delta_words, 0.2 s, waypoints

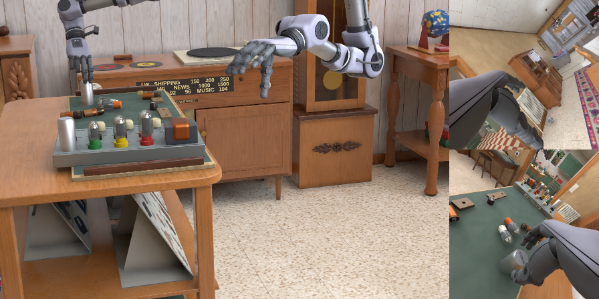R -490 469 2290, 0 100 0, 35 0 -94, 54, tips 15 12 125, 24 81 125, 5 81 126, -11 40 66, -27 38 59. L 46 323 1491, -41 80 -43, 62 59 51, 96, tips 15 12 123, 26 -105 124, 5 -106 125, -16 -106 122, -40 -102 103. Base. Camera 573, -1 31 95, 100 2 0

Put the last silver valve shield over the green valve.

R left 1 down 18 near 1 tipaway 0 close 14t500508500i500492500m500492500r500500499l500500500 L right 0t500500500 B500500500
